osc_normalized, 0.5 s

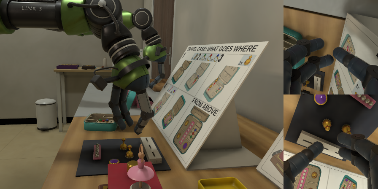R 584 -173 880, 3 17 -98, -76 64 9, 20, tips 0 -19 146, 12 18 147, -12 18 146. L 606 165 923, -17 -25 -96, 94 26 -23, 5, tips 0 12 145, 12 -18 147, -12 -2 143. Base. Camera 633 -632 1040, -6 98 -20, 100 7 3

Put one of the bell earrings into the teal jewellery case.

[0.006, 0.001, -0.204, 0.000, 0.000, 0.000, 0.68, 0.000, 0.000, 0.000, 0.000, 0.000, 0.000, 0.000, 0.000, 0.000, 0.000, 0.000, 0.000, 0.000, 0.000, 0.000, 0.92, 0.000, 0.000, 0.000, 0.000, 0.000, 0.000, 0.000, 0.000, 0.000, 0.000, 0.000, 0.000]
